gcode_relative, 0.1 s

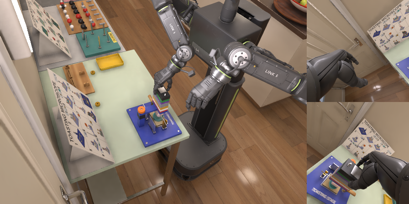R 415 41 229, 0 0 -100, 98 -18 0, 33, tips 13 8 104, 13 70 106, 6 36 59, -9 34 52, -18 33 47. L 471 280 419, 0 0 -100, -100 4 0, 33, tips 13 -8 105, 12 -70 105, 5 -37 62, -9 -34 56, -18 -32 50. Base. Camera 926 606 1046, -41 -50 -76, -81 58 6

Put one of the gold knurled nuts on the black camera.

T1 G91 G1 X0.0 Y0.0 Z7.0 A0.0 B0.0 C0.0 S32.9
T1 M100 (ring) 0.0 -0.1 2.1
T1 M100 (little) -0.4 0.4 1.4
T2 G91 G1 X0.0 Y0.0 Z0.0 A0.0 B0.0 C0.0 S32.7
